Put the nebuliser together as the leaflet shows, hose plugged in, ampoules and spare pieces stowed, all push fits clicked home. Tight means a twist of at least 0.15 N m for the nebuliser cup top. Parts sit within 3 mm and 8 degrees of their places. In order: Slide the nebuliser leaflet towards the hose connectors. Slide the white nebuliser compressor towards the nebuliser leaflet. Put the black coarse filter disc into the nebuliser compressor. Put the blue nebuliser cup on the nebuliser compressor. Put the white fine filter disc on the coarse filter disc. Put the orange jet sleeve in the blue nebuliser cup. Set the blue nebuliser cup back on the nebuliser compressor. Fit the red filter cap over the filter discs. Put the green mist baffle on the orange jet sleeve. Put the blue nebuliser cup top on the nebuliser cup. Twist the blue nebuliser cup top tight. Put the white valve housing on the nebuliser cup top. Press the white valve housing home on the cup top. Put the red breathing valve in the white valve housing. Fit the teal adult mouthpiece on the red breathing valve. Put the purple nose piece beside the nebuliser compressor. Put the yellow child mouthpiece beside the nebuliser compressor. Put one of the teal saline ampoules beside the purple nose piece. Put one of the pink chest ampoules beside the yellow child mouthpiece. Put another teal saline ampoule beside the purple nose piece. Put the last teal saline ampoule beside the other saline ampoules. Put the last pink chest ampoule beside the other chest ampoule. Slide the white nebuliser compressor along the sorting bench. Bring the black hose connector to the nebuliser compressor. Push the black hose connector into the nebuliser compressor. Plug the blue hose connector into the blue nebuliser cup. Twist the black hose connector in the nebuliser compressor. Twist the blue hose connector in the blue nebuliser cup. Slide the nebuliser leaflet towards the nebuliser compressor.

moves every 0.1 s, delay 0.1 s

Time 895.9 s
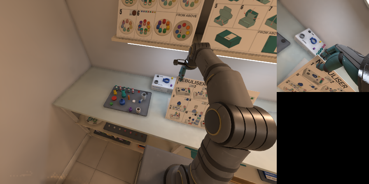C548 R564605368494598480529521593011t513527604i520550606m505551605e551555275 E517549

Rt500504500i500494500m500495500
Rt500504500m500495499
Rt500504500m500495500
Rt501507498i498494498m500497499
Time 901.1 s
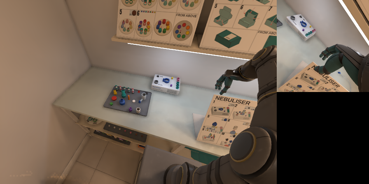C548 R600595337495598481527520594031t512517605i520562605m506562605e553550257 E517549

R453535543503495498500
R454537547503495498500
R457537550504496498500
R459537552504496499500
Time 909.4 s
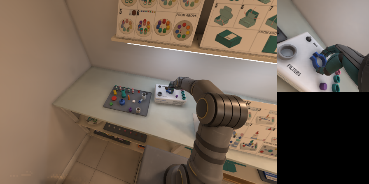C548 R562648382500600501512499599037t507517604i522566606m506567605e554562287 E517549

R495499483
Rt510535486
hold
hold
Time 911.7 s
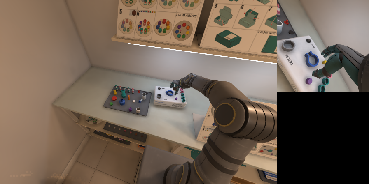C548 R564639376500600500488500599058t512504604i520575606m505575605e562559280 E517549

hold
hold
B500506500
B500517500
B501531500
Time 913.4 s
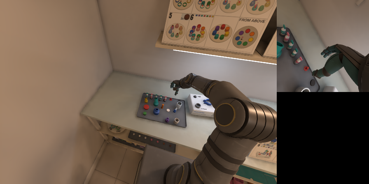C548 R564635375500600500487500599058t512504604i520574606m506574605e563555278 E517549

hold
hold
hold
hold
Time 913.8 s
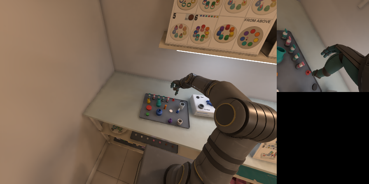C548 R561636378500600500490500599058t512504604i520574606m506574605e557556282 E517549

R500501500500499500500t500501500
R506505500500494500500t500507500i500495500m500494500
R512510499500486500500t500512500i500489500m500488500
R517513495500477500500i500489500
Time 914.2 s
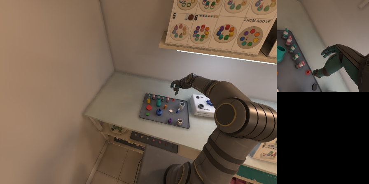C548 R561636378500600500487500599052t512507604i520572606m506572605e557556282 E517549

R521513490500469500500t501509499i500496499m500496499
R522510485500464500500t500499500i500498500m500499500
R523508483501461501500t500502500i500497500m500498500
R522507483501459501500t501515497i499490499m500490498
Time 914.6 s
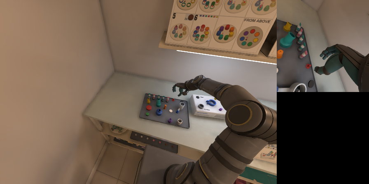C548 R566640375501600499461501592035t513516604i520565605m506564605e568560283 E517549

R523507484501458501500t500501500i500499500m500499500
R523508487500458501500
R523509490500458500500
R523512496500459500500
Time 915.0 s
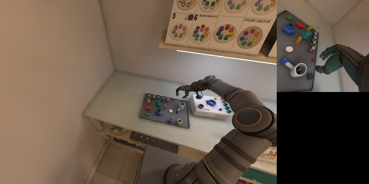C548 R573642370500600500425500566028t513520604i520561605m506561605e579568284 E517549

R522514500500461500500
R520518505499467500500
R517520507499473500500
R511523506499483500500
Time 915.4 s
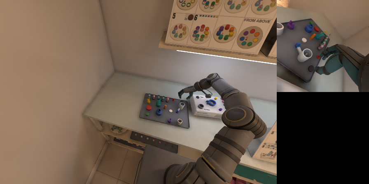C548 R580646370500600501404500529034t513516604i520563605m506563605e584582292 E517549

R506523503
R502517501
hold
hold
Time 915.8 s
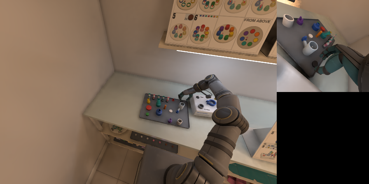C548 R582653371500600500401500514034t513516604i520563605m506563605e583592298 E517549

hold
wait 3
R499501500500499500500
R498503501
R497504501501499500500
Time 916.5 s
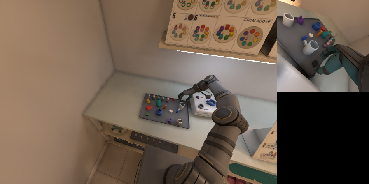C548 R582654371500600500401500514034t513516604i520563605m506563605e583592299 E517549

R497506501
R497509501
R499512500
R499514500
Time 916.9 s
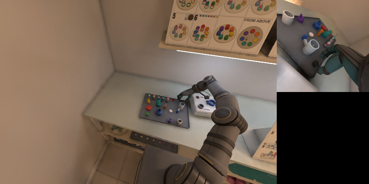C548 R581657372500600501401500513034t513516604i520563605m506563605e583593299 E517549

R500513500
R500511500
R500509500
hold
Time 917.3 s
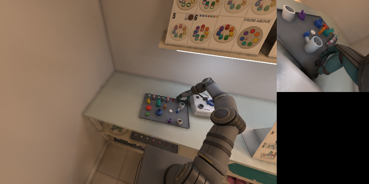C548 R581661372500600501401500513034t513516604i520563605m506563605e583595299 E517549

hold
hold
R501502500t500504500i500495500m500495500
hold
Rm500495500
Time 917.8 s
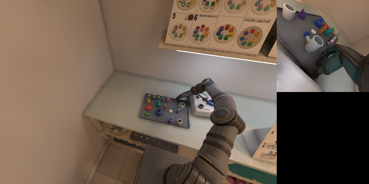C548 R581661372500600501401500513033t513516604i520562605m506562605e583595300 E517549

Rt500504500i500494500m500495500
Rt500504500i500494500m500495500
Ri500494500m500495500
Rt500504500i500493499m500495500
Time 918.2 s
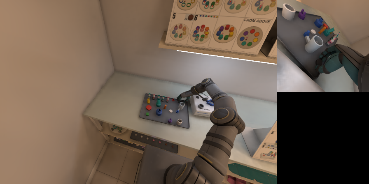C548 R581661372500600501401500513023t513521604i520558606m506555605e583595300 E517549

Rt500504500i500493499m500495500
Rt500499500i500493500m500499500
Rt500501500i499499500m500499500
Rt500506499i499498499m500497499
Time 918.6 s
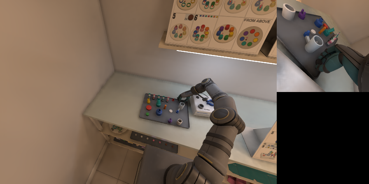C548 R581661372500600501401500513017t513523605i521552606m506551606e583595300 E517549

Rt501513497i499497498m499495498
Rt502515496i499494498m499494497
hold
R499496499i499493498m500493497
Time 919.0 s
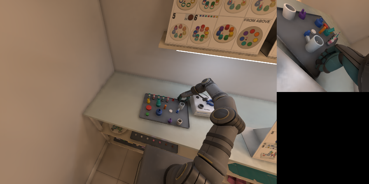C548 R581661372500600501401500513016t513523604i520552605m505551605e583595300 E517549

R500486499t501514496
R502472498500501500500
R505457495500504500500
R511447489500508500500
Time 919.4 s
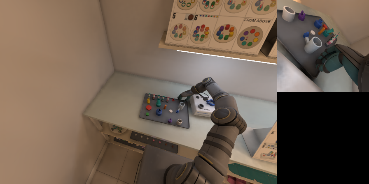C548 R581660371500600501401500513015t513524604i520552605m505551605e583593299 E517549

R518443482500513500500
R525446473499518500500
R532452466499523500500
R536462462499527501500
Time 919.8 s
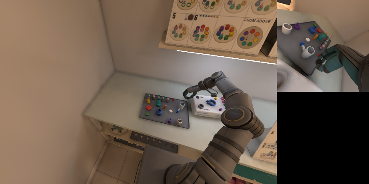C548 R586642367501600501403500525015t512524604i520552605m505551605e584582291 E517549

R539474460500528501500
R535489464500525501500
R528504471500520500500
R518514481499514500500
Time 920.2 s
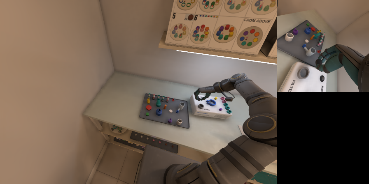C548 R597632355500600501414500551015t512524604i520552605m505551605e585570277 E517549

R510520490
R505518496
R502512499
hold
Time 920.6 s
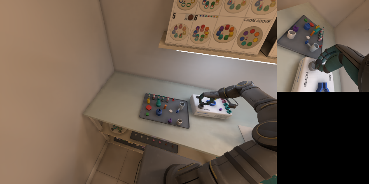C548 R602637350500600500421500561015t512524604i520552605m505551605e586568272 E517549

R500502500
hold
hold
hold
hold
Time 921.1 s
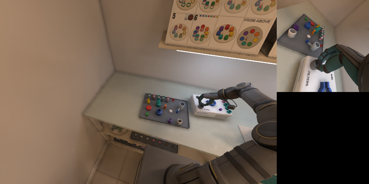C548 R602638350500600500421500561015t512524604i520552605m505551605e586569272 E517549

hold
hold
R499500500
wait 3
R501502501
R501504501
R502506501
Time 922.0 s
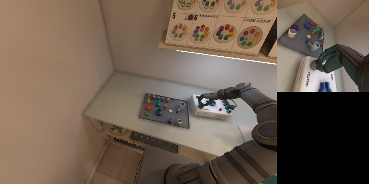C548 R602639350500600500421500561015t512524604i520552605m505551605e586569272 E517549

R502506501501500500500
R501506501
R501506501
R500505500
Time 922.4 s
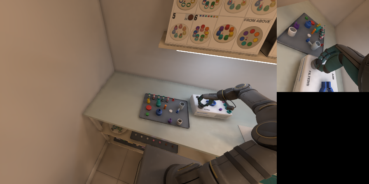C548 R602641350500600500421500561015t512524604i520552605m505551605e587570273 E517549

R500503500
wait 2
R500495500
R500489500
R500485500
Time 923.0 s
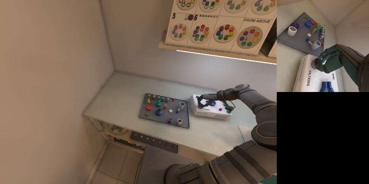C548 R602641351500600501421500561015t512524604i520552605m505551605e587570273 E517549

R500486500
R500495500
R500503500
R500506500
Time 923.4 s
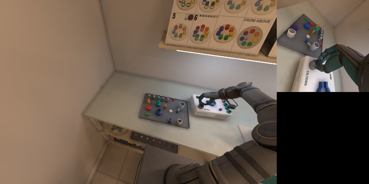C548 R602637351500600501421500561015t512524604i520552605m505551605e586568272 E517549

hold
hold
hold
hold
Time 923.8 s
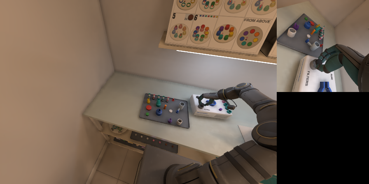C548 R602639350500600501421500561015t512524604i520552605m505551605e586569272 E517549

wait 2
R501504500
R501507500499500499500
R501509500t503514496
R501508501
hold
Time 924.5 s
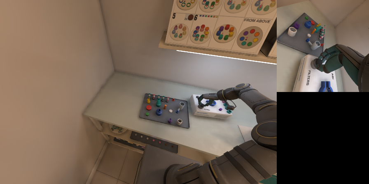C548 R602640350501600500421501561015t512524604i520552605m505551605e587569273 E517549

hold
hold
R500502501t501511497i499495498m500495498
R499502501t500504499i500498499m500498499
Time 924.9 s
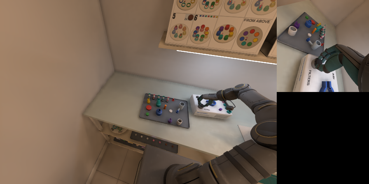C548 R602641351501600500421501561015t513524604i520552605m505550605e587570273 E517549

R499501501t500499500i500501500m500501500
R499500501t500499500i500502500m500502500
R500496501t500499500i500503501m500503501
R500492501t500499500i500504501m500503501
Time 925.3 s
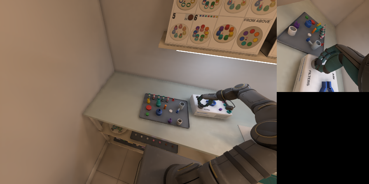C548 R602641351501600500421501561018t513521605i521552605m505551605e587570273 E517549

R500489500t500495500i500507500m500508500
R500488500t500496500m500508500
R500491500t500498500
hold
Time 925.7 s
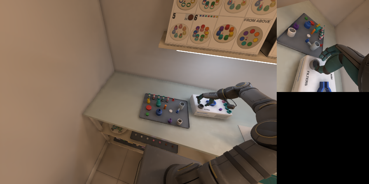C548 R602638351501600500421501561029t513518605i521559605m505559605e586569273 E517549

Ri499501500
R500499500
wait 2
R491497503t500494500i500506500m500505500
R481495507t500491500i500509500m500508500
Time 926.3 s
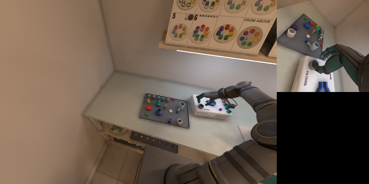C548 R602637351501600500421501561030t513518605i520560605m505561606e586569273 E517549

R466496511499499501500t500492500
R455500514
R447507515499499502500
R445513514
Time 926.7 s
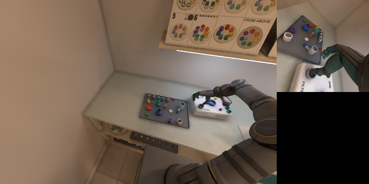C548 R594636354501600499421501561046t513510605i520569605m506568606e583566274 E517549

R450517512501500501500
R460519510501501500500
R474520507
R486519504
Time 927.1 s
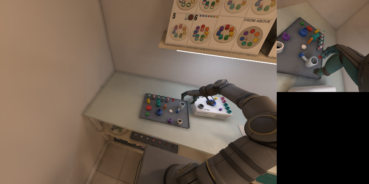C548 R578641358500600499421500561047t513510605i520569605m506569606e580564276 E517549

R495515502
hold
hold
hold
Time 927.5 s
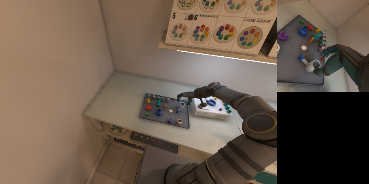C548 R574646359500600499421500561047t513510605i520569605m506569606e580565277 E517549

hold
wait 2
R501503500501500499500
R502506500
R502511500
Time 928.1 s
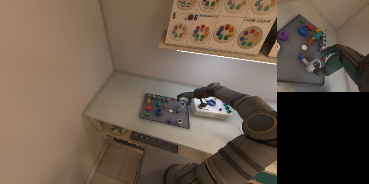C548 R575647359500600500421500561047t513510605i520569605m506569606e580566277 E517549

R502513500
R501514500
R500513500
R500511500
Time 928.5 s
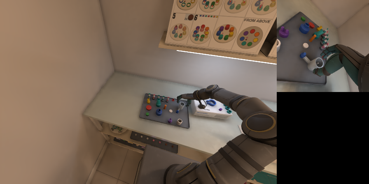C548 R575651359500600500421500561047t513510605i520569605m506569606e581567278 E517549

R500509500
hold
hold
hold
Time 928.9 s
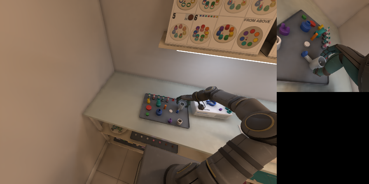C548 R575654359500600500421500561047t513510605i520569605m506569606e582568279 E517549

hold
Rt500504500i500497501m500497500
Rt500506500i500495501m500495500
Rt500506500i500495500m500495500
Rt500505500i500495500m500494500
Rt500504500i500494500m500494500
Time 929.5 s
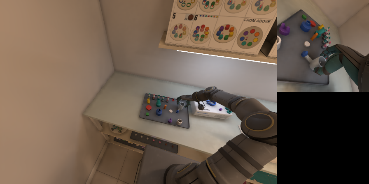C548 R575654359501600500421500561038t513514605i520565606m506565606e582568279 E517549

Rt500504500m500494500
Rt500504500i500494500m500494500
Rt500499500i500493500m500499500
Rt500504499i500497499m500497499
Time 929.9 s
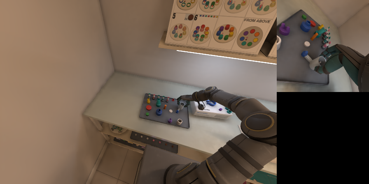C548 R575654359501600500421500561030t513517605i520560606m506559606e582568279 E517549

Rt501513497i499495498m500494497
Rt502522494i499493497m499491496
Rt501517496i499493498m499493497
R501498500
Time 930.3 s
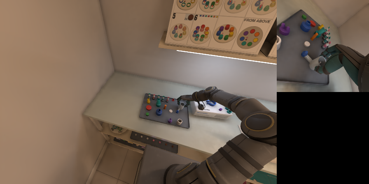C548 R575654359501600500421500561027t513518604i520558605m505557605e582568279 E517549

R501488500i499492498m500493498
R503475500500501500500t501517496
R509458500500506500500m500492498
R519447500500511500500i499491498
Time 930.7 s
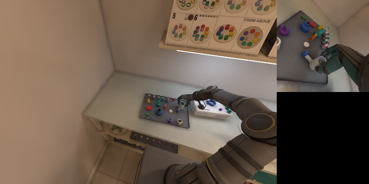C548 R575651359501600500421500561027t513518604i520558605m505557605e582567278 E517549

R533443499500519500500t501518496
R545446499500526500500t501519495i499490498m500491497
R556453498500533501500t501520494m500490496
R563461498500538501500i499489497
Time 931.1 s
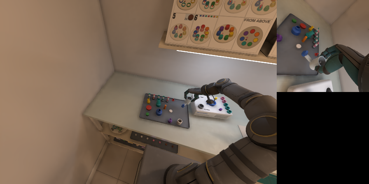C548 R583635359501600500432500574027t513519604i520558605m505557605e577561273 E517549

R568470498500541501500t501521494
R570478498500541500500
R568487498500540500500
R563494498500537500500t502522494
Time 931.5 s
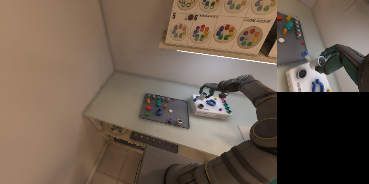C548 R604624358500600500469500595026t513519604i520558605m505557605e575558270 E517549

R551506499500531500500
R539516499500523499500
R524523500500514499500
R512524500
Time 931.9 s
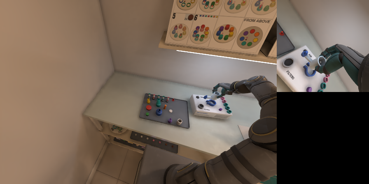C548 R621624357499600500504500600026t513519604i520558605m505557605e576560271 E517549

R505518500
hold
R500504500
hold
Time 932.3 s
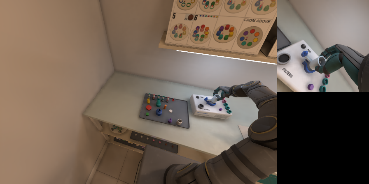C548 R624630357500600500510500599026t513519604i520558605m505557605e577561272 E517549

hold
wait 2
R501504500
R501508500
R501510500
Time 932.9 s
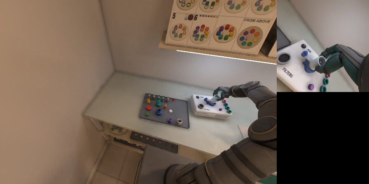C548 R624631357500600500510500599026t513519604i520558605m505557605e578561272 E517549

R500510501
R500510501
R500511500
R500511500
